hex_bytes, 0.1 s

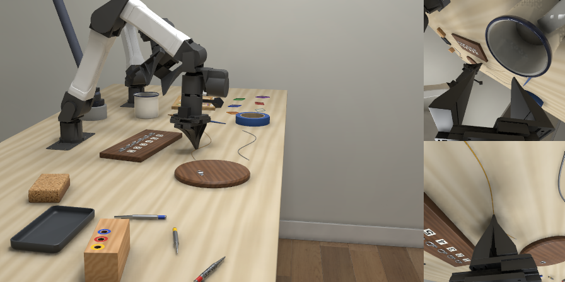R -35 420 1540, -4 99 -9, 90 0 -43, 0. L -182 324 1916, 19 60 -77, 64 52 56, 75. Camera 432, 0 26 97, 100 -1 0

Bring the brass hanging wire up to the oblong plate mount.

7FB80080180580F801FFF800800800800800800000
